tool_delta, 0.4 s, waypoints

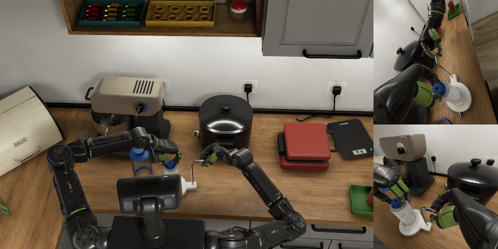R 6 1463 1127, -64 77 -4, -6 -1 100, 10, tips 15 34 125, 23 59 125, 7 59 125, -10 40 67, -21 39 60. L -131 1453 1118, -1 100 0, -92 0 -39, 24, tips 14 -26 124, 23 -65 125, 6 -66 125, -10 -43 56, -22 -42 51. Camera 1637, -3 74 67, 100 4 0

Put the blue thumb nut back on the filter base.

R500500500500500500499i500500500m500500500r500500500l500500500 L499501501500501582485t500483495i499508497m500507498r500500500l500500500
